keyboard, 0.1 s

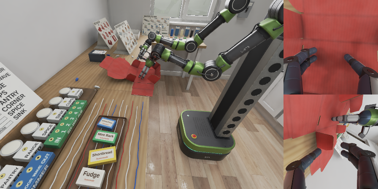R -8 421 1050, -37 34 -86, 41 -78 -48, 49, tips 0 -33 145, 12 33 146, -12 33 146. L 20 482 872, -47 88 -3, 11 9 99, 70, tips 0 44 146, 12 -43 147, -12 -43 147. Base. Camera 506, 2 62 79, 100 -4 0

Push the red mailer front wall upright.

R> a29 s27 j1 x25 thumb 0 14 -4 index 0 -12 -2 middle 0 -12 -2 L> z12
